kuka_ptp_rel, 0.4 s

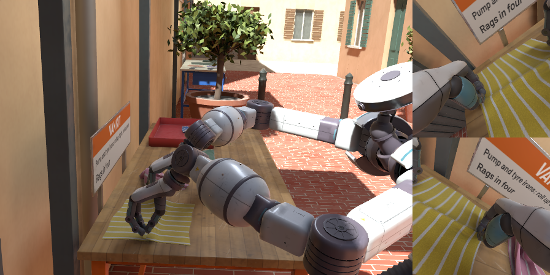R joints 132 34 -94 96 57 -73 71, 886 -67 885, 4 0 -100, 100 -6 4, 0, tips 22 53 150, 30 69 153, 6 68 152. L joints 118 43 -74 94 55 -73 46, 906 181 885, 5 1 -100, -100 8 -4, 0, tips 22 -54 150, 30 -68 153, 6 -68 153. Torso joints 268. Base. Camera 758 1289 1459, -1 -97 -26, -100 0 4

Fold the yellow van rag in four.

R: PTP_REL {A1 0.83, A2 0.00, A3 0.77, A4 0.02, A5 0.91, A6 -0.94, A7 -0.64}
L: PTP_REL {A1 1.74, A2 0.05, A3 -0.54, A4 0.01, A5 1.23, A6 -0.60, A7 -0.04}
L: SET_thumb({thumb_x -0.9, thumb_y 0.9, thumb_z 2.4})
L: SET_index({index_x 0.1, index_y 1.4, index_z 2.0})
L: SET_middle({middle_x 0.0, middle_y 4.9, middle_z 0.7})
SET_torso({t1 -1.2})
